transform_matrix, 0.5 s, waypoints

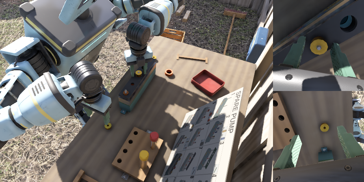R 401 -271 162, 0 0 -100, -100 -8 1, 66. L 386 29 126, -1 1 -100, 68 74 0, 46. Base. Camera 735 -527 784, -35 53 -77, 84 54 -1
right matrix: 0.081 -0.997 -0.005 0.401 -0.997 -0.081 0.000 -0.271 0.000 0.005 -1.000 0.162; gripper: 0.066
left matrix: -0.737 0.675 -0.005 0.386 0.675 0.737 0.009 0.029 0.010 0.003 -1.000 0.126; gripper: 0.046
base: 0.000 0.000 0.000

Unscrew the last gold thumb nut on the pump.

right matrix: 0.085 -0.996 -0.005 0.401 -0.996 -0.085 -0.001 -0.271 0.000 0.005 -1.000 0.163
left matrix: -0.027 1.000 0.000 0.386 1.000 0.027 0.006 0.029 0.006 0.001 -1.000 0.122
base: -0.001 0.000 0.000
